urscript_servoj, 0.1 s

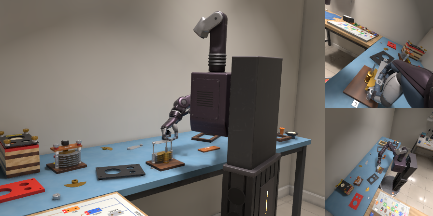R joints 83 64 -104 130 101 -40 -13, 317 -85 99, -29 13 -95, 31 95 4, 5, tips 14 26 90, 16 50 91, 6 36 59, -8 33 53, -16 31 48. Torso joints 646. Base. Camera -485 979 455, 62 -77 -15, -78 -63 1
servoj([1.4428, 1.1090, -1.8150, 2.2606, 1.7620, -0.6962, -0.2290])
rq_move(240)
set_thumb([0.014, 0.026, 0.090])
set_index([0.016, 0.050, 0.091])
set_middle([0.006, 0.036, 0.059])
set_ring([-0.008, 0.033, 0.053])
set_little([-0.016, 0.031, 0.048])
set_torso([0.646])
set_base([0.000, 0.000, 0.0000])

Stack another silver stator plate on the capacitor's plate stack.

servoj([1.3967, 1.0949, -1.8297, 2.2323, 1.7329, -0.6645, -0.2531])
rq_move(255)
set_thumb([0.015, 0.031, 0.087])
set_index([0.016, 0.046, 0.089])
set_middle([0.005, 0.036, 0.060])
set_little([-0.016, 0.032, 0.048])
